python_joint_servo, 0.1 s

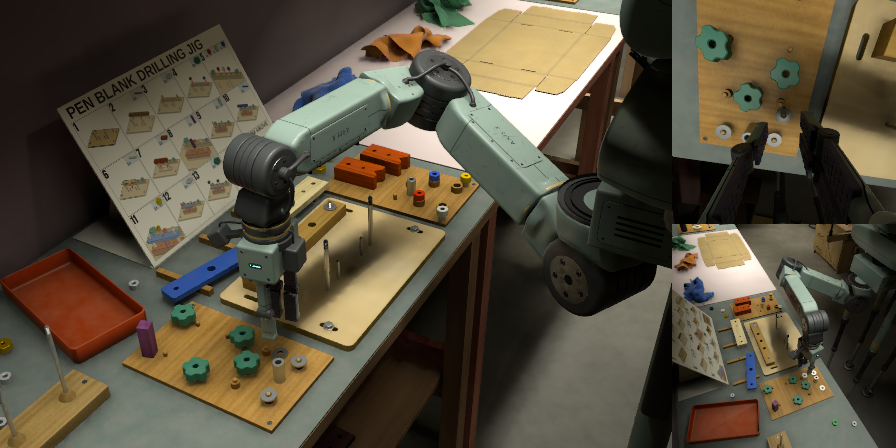R joints 28 112 -79 110 -65 93 74, 599 230 927, -1 -1 -100, 18 -98 0, 35. Torso joints 583. Base. Camera 58 921 1668, 44 -70 -56, -86 -52 -3
arm.servo_j([0.482, 1.948, -1.372, 1.914, -1.143, 1.626, 1.299])
arm.gripper.move(0.035)
torso.move(0.583)
base.move(0.000, 0.000, 0.000)

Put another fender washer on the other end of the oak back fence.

arm.servo_j([0.483, 1.937, -1.386, 1.928, -1.157, 1.608, 1.307])
